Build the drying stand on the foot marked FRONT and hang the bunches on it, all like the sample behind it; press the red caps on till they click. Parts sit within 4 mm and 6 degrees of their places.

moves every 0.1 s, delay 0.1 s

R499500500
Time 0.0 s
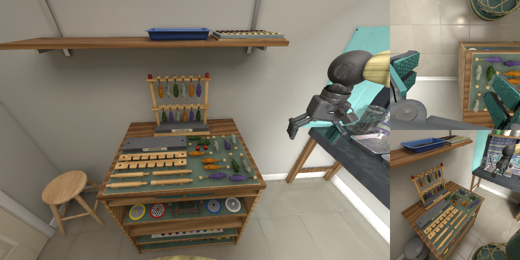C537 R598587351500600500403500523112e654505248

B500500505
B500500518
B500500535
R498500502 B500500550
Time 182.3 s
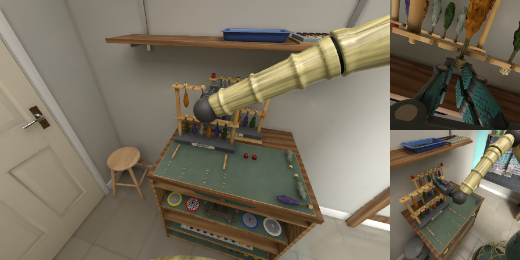C537 R528564417535500594406501535016e597501314

R505500516e503507504
R504500511
R502501506
R500502503500500500512
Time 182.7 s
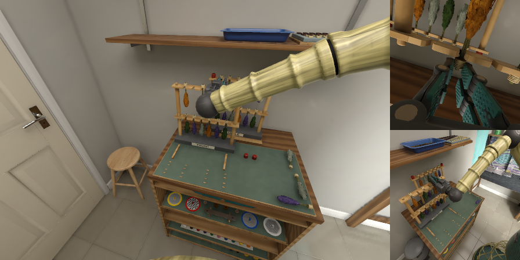C537 R531564423535500594406501535016e598503315

hold
hold
hold
R500500498
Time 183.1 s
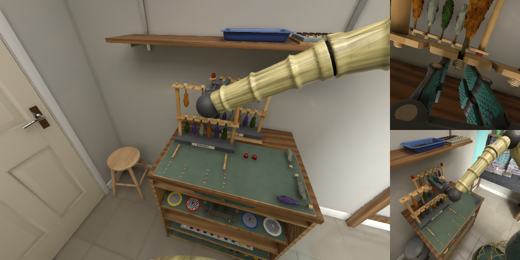C537 R530565423535500594406501535028e598503315

R497499491
R494498483
R491497475499501501500
R491497471498502502500
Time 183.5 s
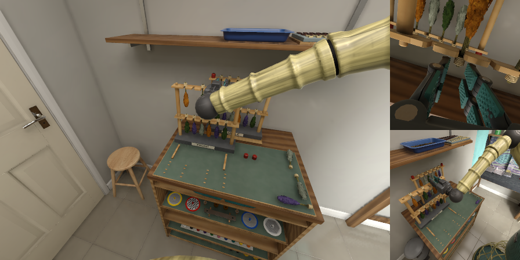C537 R529565420535500594406501535028e598502314

R498501475494505506500
R507507481491508510500
R515513484490510512500e516508499
R521516483491510512500e521511499
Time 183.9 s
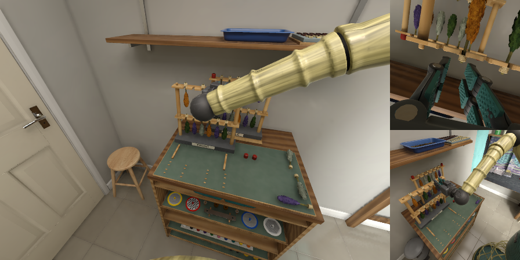C537 R529566408542514590410494543028e601501312

R525518481491510512500e524511496
R527519480491511512500e525512495
R528521479492511512500e527514494
R530523479492511513500e530516493
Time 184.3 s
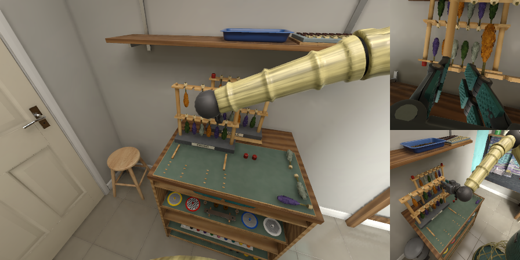C537 R540575400551533579420485558028e613507309

R532524479492511513500e531516491
R533525477492511512500e533517489
R533525477492511512500e534519487
R533525476492511513500e535520484
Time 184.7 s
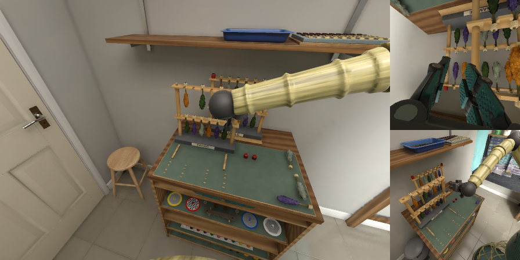C537 R554585390555552566434478572028e627514304

R534526476493511513500e536521481
R535527475493511513500e536522479
R535527474493511513500e536523477
R534527474493512513500e536524475
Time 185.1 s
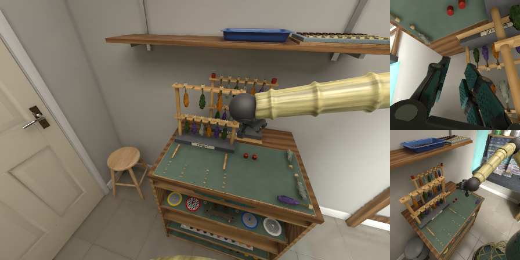C537 R567595380553566553449475582028e639521298

R534528473493511513500e534525472
R534528473493511512500e535526469
R534528472493512512500e534527467
R534528472493512513500e533528463
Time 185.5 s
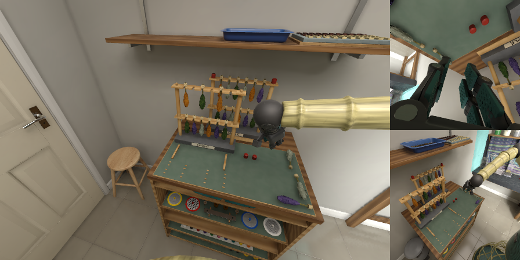C537 R582608368546580538468475592028e654532285

R533527471494511513500e531529460
R533527470494511512500e529528458
R532527469494512513500e526528456
R531527469494512513500e524530454
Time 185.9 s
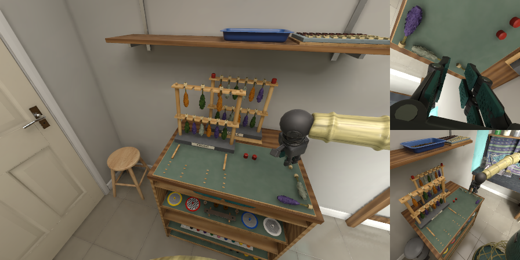C537 R596620355534591523489480597028e668545268

R530527468494511512500e522531452
R530527467494511512500e519530450
R528526467494512513500e516530449
R527525467494512512500e512529451
